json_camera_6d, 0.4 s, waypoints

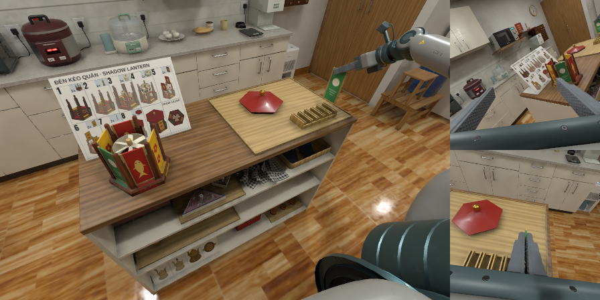R 467 -326 851, -37 -5 93, 88 -34 34, 3. L -611 159 248, 24 -63 74, 92 40 5, 128. Base. Head -28 45. Camera 581, 0 -71 -70
{"right": {"position": [0.467, -0.326, 0.851], "rotation": [-0.295, -0.940, -0.168, 0.880, -0.336, 0.336], "gripper": 0.003}, "left": {"position": [-0.611, 0.159, 0.248], "rotation": [0.324, -0.664, -0.674, 0.916, 0.400, 0.046], "gripper": 0.128}, "base": [0.000, 0.000, 0.000], "head": [-0.480, 0.778]}

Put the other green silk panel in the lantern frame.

{"right": {"position": [0.310, -0.312, 0.781], "rotation": [-0.358, -0.913, -0.197, 0.814, -0.408, 0.412], "gripper": 0.000}, "left": {"position": [-0.611, 0.160, 0.248], "rotation": [0.323, -0.664, -0.674, 0.916, 0.399, 0.045], "gripper": 0.128}, "base": [0.000, 0.000, 0.000], "head": [-0.480, 0.778]}
